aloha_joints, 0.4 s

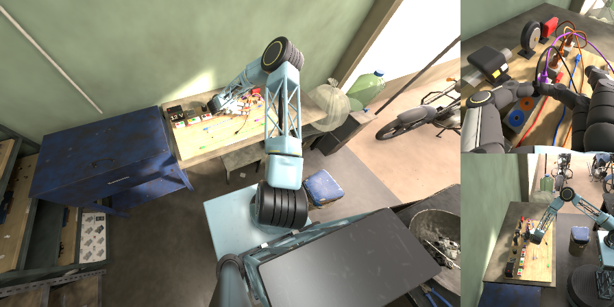R joints 27 64 40 103 59 -77 48, 834 -173 59, 46 -73 -51, -83 -56 5, 5, tips 0 -18 156, 30 94 177, 0 11 160, -30 95 176. Torso joints 555. Camera 3 181 851, 49 -17 -86, -33 -94 0
[0.475, 1.119, 0.694, 1.794, 1.031, -1.352, 0.844, 0.04, 0.000, -0.018, 0.156, 0.030, 0.094, 0.177, 0.000, 0.011, 0.160, -0.030, 0.095, 0.176, 0.555]

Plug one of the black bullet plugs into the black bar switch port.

[0.470, 1.142, 0.683, 1.783, 1.017, -1.346, 0.858, 0.00, 0.000, 0.000, 0.146, 0.030, 0.094, 0.176, 0.000, -0.018, 0.139, -0.030, 0.094, 0.177, 0.554]
